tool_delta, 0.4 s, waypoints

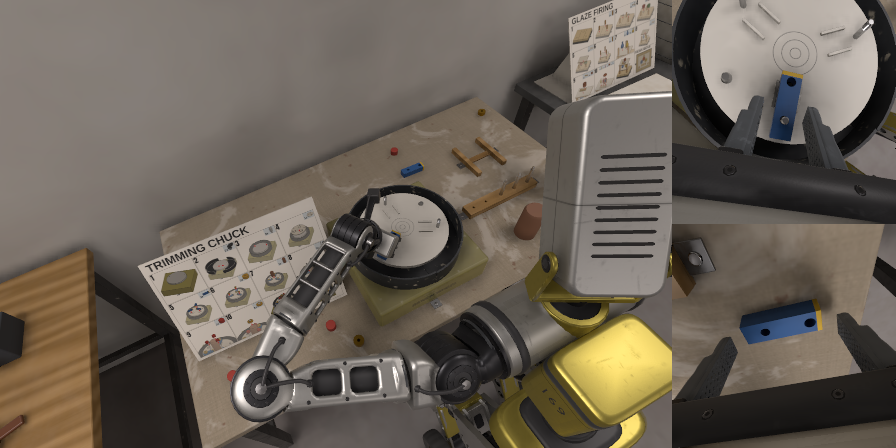R 610 859 730, 13 97 -22, 87 0 49, 99. L 32 699 459, 31 83 47, 83 0 -56, 40. Base. Camera 895, -10 80 59, 99 12 0

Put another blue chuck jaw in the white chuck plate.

R504500513500500500460 L453463440500472500500 B500500500
